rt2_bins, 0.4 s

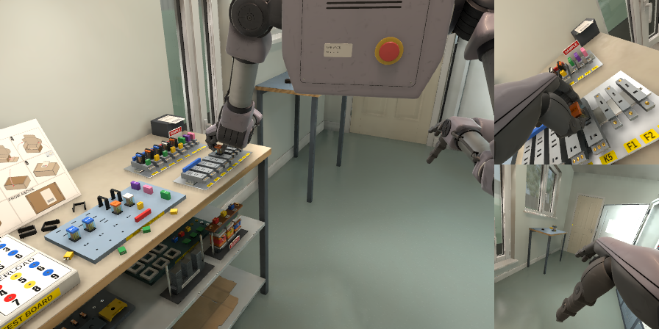R 317 -237 210, 45 39 -81, 89 -17 42, 96, tips 15 -12 123, 26 105 124, 5 106 125, -16 106 122, -40 102 103. L 475 502 65, 1 2 -100, -22 -97 -2, 21, tips 14 -30 123, 22 -66 125, 5 -66 125, -12 -43 55, -28 -40 51. Base. Camera -803 3 655, 86 26 -44, 27 -96 -3

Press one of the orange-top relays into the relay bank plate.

0 128 128 128 128 128 128 0 128 128 128 128 128 128 128 128 128 128 128 128 128 128 128 128 128 130 128 128 128 237 128 128 128 128 128 128 128 128 128 128 128 128 128 128 128 128 128 128
